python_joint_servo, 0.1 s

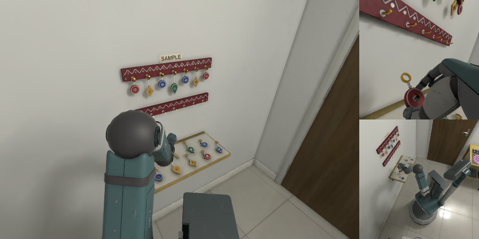R joints 93 22 125 -36 32, 64 -593 933, 29 -57 -77, -46 -79 40, 23, tips 15 20 124, 15 73 126, 6 44 64. Torso joints 537. Base. Head -86 32. Camera -54 84 1511, 6 -85 -53, -100 -7 0
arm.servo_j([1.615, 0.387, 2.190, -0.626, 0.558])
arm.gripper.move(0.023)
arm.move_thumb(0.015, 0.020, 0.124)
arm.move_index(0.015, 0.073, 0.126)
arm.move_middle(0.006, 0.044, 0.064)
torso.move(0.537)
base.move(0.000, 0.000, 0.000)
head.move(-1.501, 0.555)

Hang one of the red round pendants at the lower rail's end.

arm.servo_j([1.571, 0.395, 2.286, -0.954, 0.689])
arm.gripper.move(0.009)
arm.move_thumb(0.016, 0.034, 0.122)
arm.move_index(0.017, 0.058, 0.123)
arm.move_middle(0.006, 0.045, 0.063)
head.move(-1.499, 0.555)
